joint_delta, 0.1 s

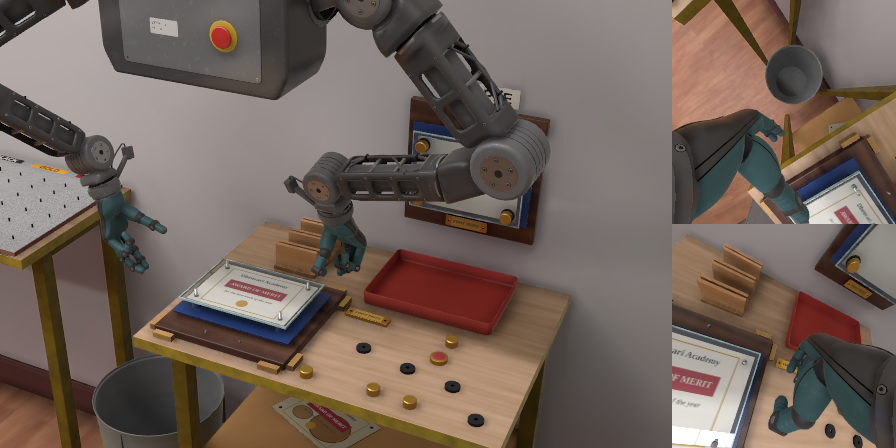R joints 0 50 -81 124 -7 -78 102, 121 -145 109, -37 10 -92, 88 -27 -38, 24, tips 16 20 106, 17 74 107, 6 44 74, -10 40 66. L joints -58 44 -7 114 50 -42 97, 89 240 94, 0 -87 -50, 0 -50 87, 96, tips 15 12 123, 24 -106 124, 6 -106 125, -10 -41 66. Torso joints 611. Base. Camera -1231 -764 1025, 80 36 -47, 42 -91 1

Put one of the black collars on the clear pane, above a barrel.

R439531487473356514609495t500504499i501494498m500500499r500500499 L500500500500499500501500t500500500i500500501m500500500r500500500 B500500500
